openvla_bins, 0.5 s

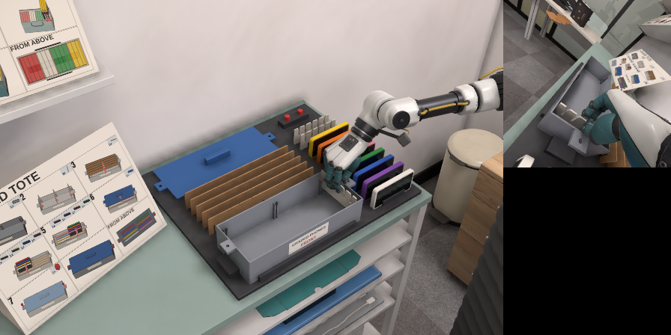R 220 47 1466, -11 78 61, -80 30 -52, 0, tips 15 42 123, 23 53 125, 6 53 125, -10 43 56, -22 42 51. Base. Camera 1106, -1 -75 -67

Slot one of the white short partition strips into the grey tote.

128 128 128 128 128 128 14 126 100 142 131 144 134 128 144 136 128 128 128 128 128 128 128 128 128
